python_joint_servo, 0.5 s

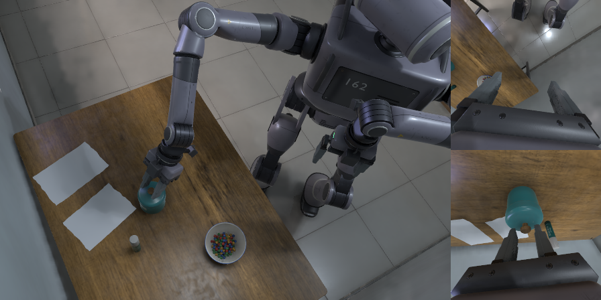R joints -54 124 26 88 -97 40 -119, 544 -495 109, 45 -22 -87, 45 90 1, 35. L joints 118 -3 -91 71 117 -97 76, 400 -54 319, 0 0 -100, 0 100 0, 94. Torso joints 313. Camera 920 -289 1146, -48 -4 -88, -30 95 12
right.servo_j([-0.949, 2.159, 0.453, 1.534, -1.689, 0.691, -2.078])
right.gripper.move(0.035)
left.servo_j([2.062, -0.046, -1.580, 1.243, 2.048, -1.694, 1.318])
left.gripper.move(0.094)
torso.move(0.313)

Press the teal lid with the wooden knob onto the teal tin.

right.servo_j([-0.660, 2.095, 0.414, 1.677, -1.640, 0.898, -2.136])
right.gripper.move(0.075)
